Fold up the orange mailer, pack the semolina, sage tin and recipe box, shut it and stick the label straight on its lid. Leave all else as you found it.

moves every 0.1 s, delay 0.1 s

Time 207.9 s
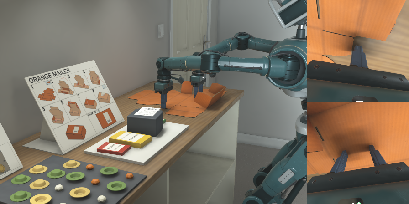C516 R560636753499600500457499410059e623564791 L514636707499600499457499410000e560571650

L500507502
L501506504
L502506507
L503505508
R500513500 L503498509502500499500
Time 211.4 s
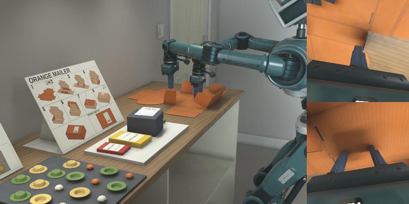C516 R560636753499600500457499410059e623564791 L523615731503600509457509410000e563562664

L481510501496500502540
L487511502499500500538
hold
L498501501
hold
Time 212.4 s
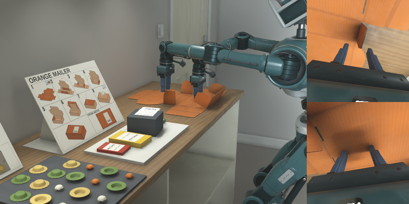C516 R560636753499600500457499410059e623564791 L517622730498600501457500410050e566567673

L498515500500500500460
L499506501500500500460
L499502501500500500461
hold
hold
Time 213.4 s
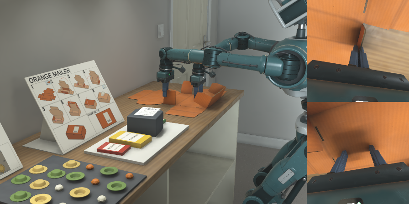C516 R560636753499600500457499410059e623564791 L517626730499600501457500410003e565568672

L523484487495501492500
L527487487496501492500
L529493486496501492500e496488480
L530499486e496491477
L525505488500502500500
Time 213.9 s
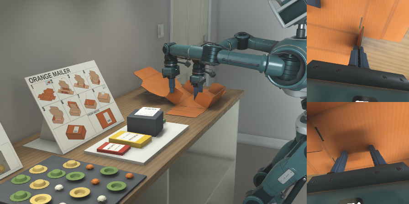C516 R560636753499600500458499409059e623564791 L527620725507600497458500409003e563563664

L520508491503501506500
L516510493505501511500
L513511494506501513500
L511513494507501514500
L510514495507501515500
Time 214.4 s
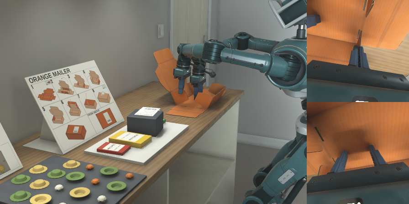C516 R560636753499600500458499409059e623564791 L537621720487599507457500410002e562558643

L509515496507501515500
L507516496506501514500
L506517497506501514500
R500509502500500499511 L505517497506500513500
R502491501 L503515499504500508500
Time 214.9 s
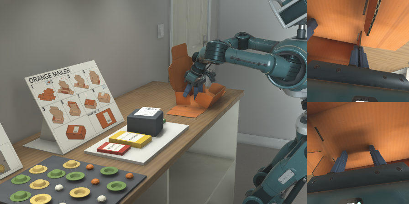C516 R560636753499600500458499409059e623564791 L542624718457588521457500410002e562558634

R504469501501500500500
R503451501503501505500
R506450503505501511500e519463510
R511458513509501518500
R516467525513501524500
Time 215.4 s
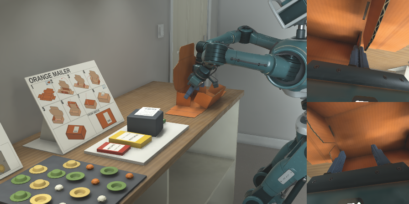C516 R563619753491600504457500410070e628553794 L542625718452585523457501410002e562558634

R521482535514501527500
R522493537513500526500
R515499523507500516500
R505501507502500505500
R499502500501500500500
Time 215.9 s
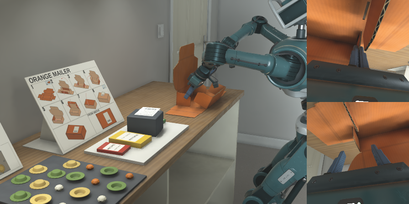C516 R573609769451584523456499410070e649543808 L542625718452585523457500410002e562558633

hold
hold
R500519500
R501538500
R501546500500499500500
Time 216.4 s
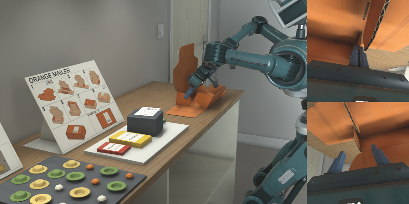C516 R573615769451584524456500410070e647547809 L542625718452585523457501410002e562558634

R501542499
R500531499
R499519500
R498513501e496504499
R497512502
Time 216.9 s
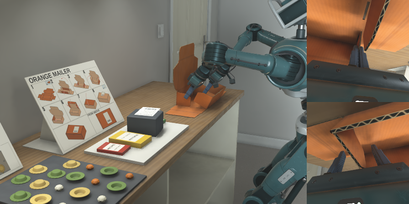C516 R573631768450584524457500410070e643554809 L542625718452585523457501410002e562558634

R493512505500500499500
R488513508
R488513508
R491512506
R494512505
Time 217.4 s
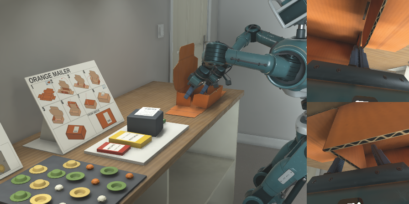C516 R568633770451584523457499410070e641556808 L542625718452585523457501410002e562558634

R495511505501500501460
R497509503501500501460
R500507501501499501460
R500507500501499501460
R500508499501499501460
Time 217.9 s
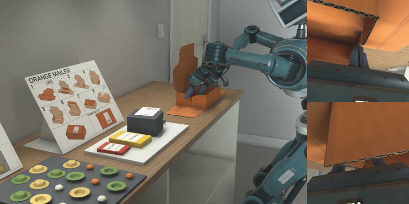C516 R566635772451584523456499410052e641556808 L542625718452585523457500410002e562558634

R501508500501500500460
R501508502501500500466
hold
hold
hold
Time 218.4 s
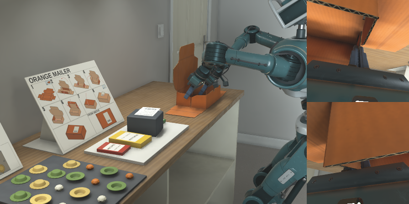C516 R566635772451584523457499410009e640556808 L542625718452585523457500410002e562558634

hold
hold
L500508500499501498520
hold
L499507500
L499501501499500500500
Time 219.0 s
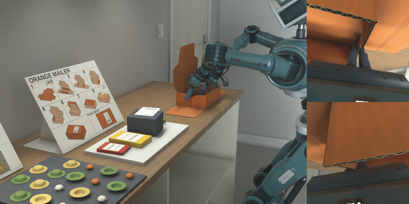C516 R566635772451584523457500410003e640556808 L542627718454586523456501410017e562559634

hold
hold
L500498500500500500513
L506486497
L511474492
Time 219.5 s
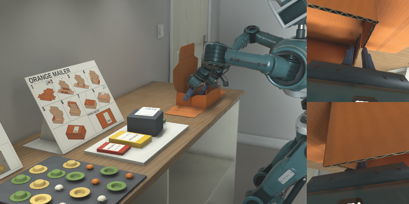C516 R566635772451584523457500410003e640556808 L542626718454586522456500410027e563558633

L506469480
L497474467499500498500
L486487458496500491500e512496462
L478502454491499483465e510501468
L475515454489499478500
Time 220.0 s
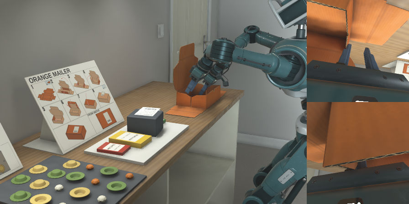C516 R566635772451584523457500410003e640556808 L543614705458588521456500410035e567554620

L477524455489499478500
L478529457489500478500
L480528461489500480500
L488517476493500488500
L495507492
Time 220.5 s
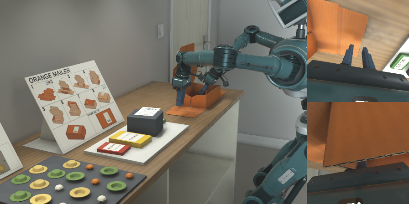C516 R566635772451584523457500410003e640556808 L532626681497600503457501410020e568560614

L499501500
hold
hold
hold
L497514497499500500500
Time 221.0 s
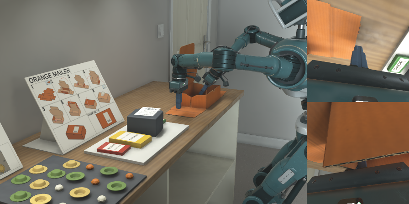C516 R566635772451584523457500410003e640556808 L531627679500600500457500410000e567561614

L496527494498499501500
L497526495
L499515498e499501502
L499510500e499501502
L500508501e499501502
